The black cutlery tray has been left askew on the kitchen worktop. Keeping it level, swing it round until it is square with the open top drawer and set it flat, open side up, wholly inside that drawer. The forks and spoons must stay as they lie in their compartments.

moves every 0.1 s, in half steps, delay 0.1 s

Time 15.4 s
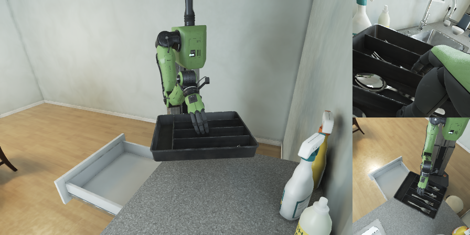C526 R522597422527595486492488401066t514506625i520586625m504587625r487589622e489597509

R433536549498516502500
R431536551500518502500
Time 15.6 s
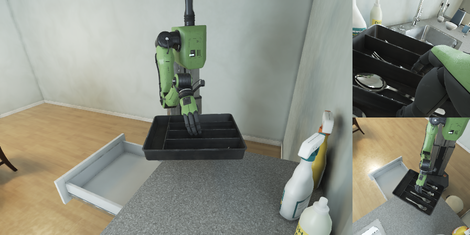C526 R516601427526595484486488402066t514506625i520586625m504587625r487588622e483600515

R431534553500518500500
R431532553498518500500
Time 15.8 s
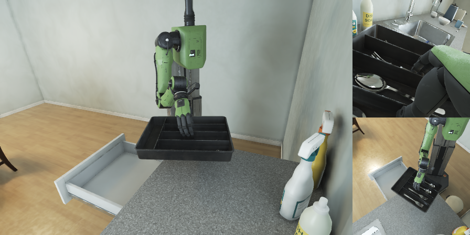C526 R509605432525595483480488403066t514506625i520586625m504587625r487588622e475603521

R429530555498516502500
R429530555498516502500
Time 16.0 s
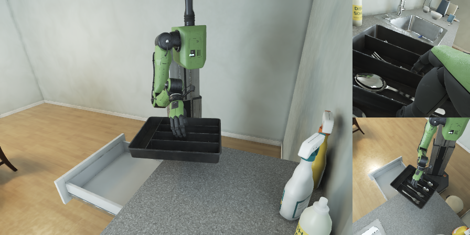C526 R502609437524595481474488404066t514506625i520586625m504587625r487588622e467604527

R429530553498516500500
R429528553500516500500
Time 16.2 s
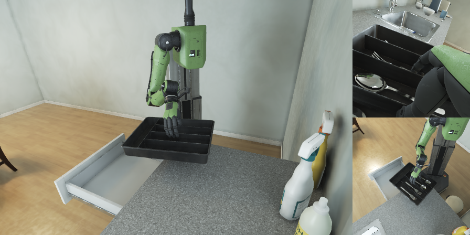C526 R494613443523595480469488406066t514506625i520586625m504587625r487588622e458603534

R427524551500514502500
R425522549500514502500
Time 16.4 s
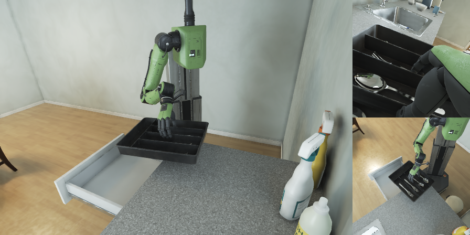C526 R487616448522595479463488408066t514506625i520586625m504587625r487588622e448600540

R423520547498512502500
R421518543498512502500
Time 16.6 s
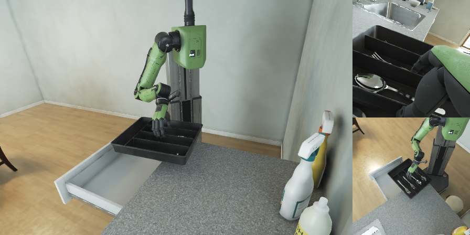C526 R480619453521595478459488410066t514506625i520586625m504587625r487589622e438595545

R421512535498510502500
R424508523498508502500
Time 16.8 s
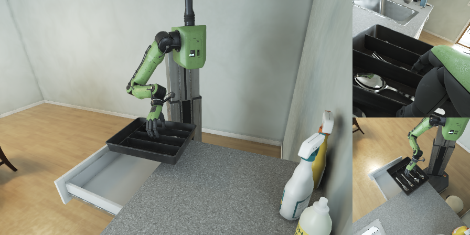C526 R471622458520595477455488411066t515506625i520586625m504587625r487588622e426587549

R424502509
R424498495498504502500
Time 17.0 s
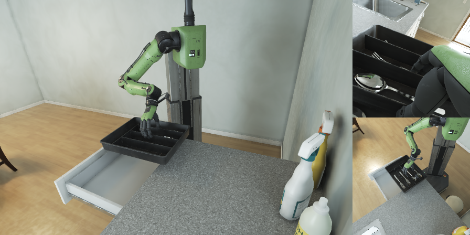C526 R463623460519595477453488413066t515506625i520586625m504587625r487588622e415576549

R426496479
R433494467
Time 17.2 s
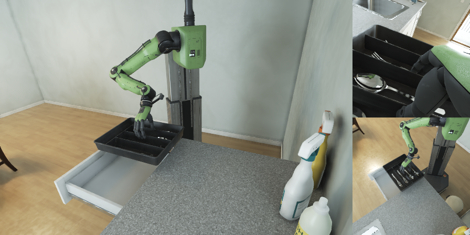C526 R457623461519595477452488413066t515506625i520586625m504587625r487588622e406561544

R441492463498502502500
R451492463
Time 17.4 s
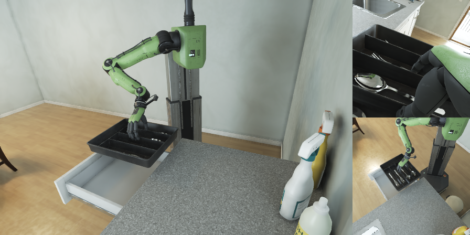C526 R450624458519595477451488413066t515506625i520586625m504587625r487588622e402549536

R463492471
R474492480e500468472
